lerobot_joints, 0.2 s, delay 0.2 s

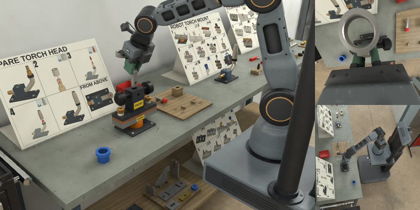R joints -24 10 103 -14 45 31, 518 166 228, 42 0 -91, 0 -100 0, 18. Torso joints 482. Base. Camera -271 879 616, 61 -65 -45, -73 -69 1
{"j1.pos": -23.6, "j2.pos": 9.9, "j3.pos": 103.2, "j4.pos": -13.6, "j5.pos": 44.7, "j6.pos": 31.5, "grip.pos": 19, "t1.pos": 481.7, "forward.pos": 0.0, "left.pos": 0.0, "turn_left.pos": 0.0}

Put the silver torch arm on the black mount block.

{"j1.pos": -23.5, "j2.pos": 10.5, "j3.pos": 103.7, "j4.pos": -13.9, "j5.pos": 43.6, "j6.pos": 31.8, "grip.pos": 0, "t1.pos": 481.7, "forward.pos": 0.0, "left.pos": 0.0, "turn_left.pos": 0.0}
